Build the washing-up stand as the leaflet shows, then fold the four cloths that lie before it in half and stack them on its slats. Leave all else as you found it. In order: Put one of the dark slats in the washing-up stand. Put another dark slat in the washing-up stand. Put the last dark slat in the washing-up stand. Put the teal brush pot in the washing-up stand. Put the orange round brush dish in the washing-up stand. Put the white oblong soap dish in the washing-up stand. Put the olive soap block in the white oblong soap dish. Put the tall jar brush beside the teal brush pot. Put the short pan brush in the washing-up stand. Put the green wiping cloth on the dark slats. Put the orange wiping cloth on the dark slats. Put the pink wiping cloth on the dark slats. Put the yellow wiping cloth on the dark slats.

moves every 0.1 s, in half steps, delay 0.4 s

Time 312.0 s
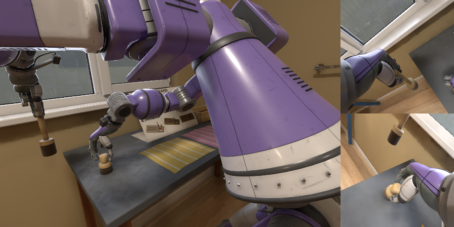C512 R434567392500600500408500539041t515518625i524575625m507574626r490540566e515523431 L392518382500600500568500426011t515469624i523443625m506444625r490457556e428477291

Rt500500499i500495500m500499500
Ri500495500
Rt500505499i500499500m500497499
Rt501512498i499498499m500494498r500500499
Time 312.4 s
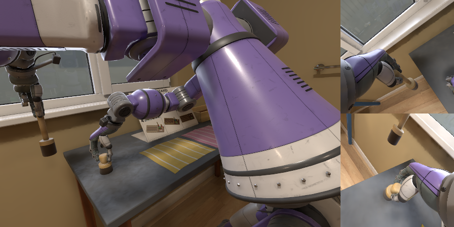C512 R434567392500600500408500539030t515522625i524568625m507567626r490540566e515523431 L392518382500600500568500426011t515469624i523443625m506444625r490457556e428477291

Rt502517497i499497498m499492497r500500497
Rt501515497i499495498
Rr500500497
Ri499494499m500492497r500500497
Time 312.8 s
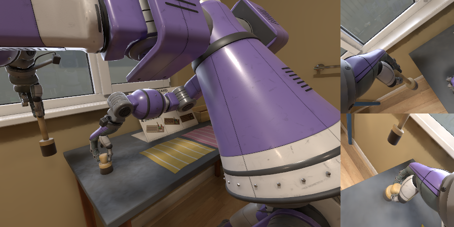C512 R434567392500600500408500539028t515522624i524564626m507565626r490540566e515523431 L392518382500600500568500426011t515469624i523443625m506444625r490457556e428477291

hold
Rr500500497
R500496500t500514497i499494498m500491497
R500492500t500515497r500501497 L503500500
